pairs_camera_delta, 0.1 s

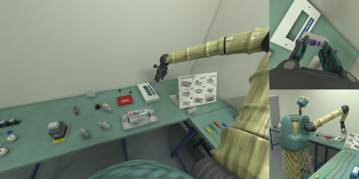R 239 -108 881, 2 51 86, 82 -50 28, 43. Base. Camera 673, 0 -78 -62

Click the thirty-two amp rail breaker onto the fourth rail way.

position x=-25 y=+22 z=-35 rotation rx=+4.5 ry=-5.3 rz=-8.6 grip=-10 | base forward=+0 left=+0 turn_left=+0.0
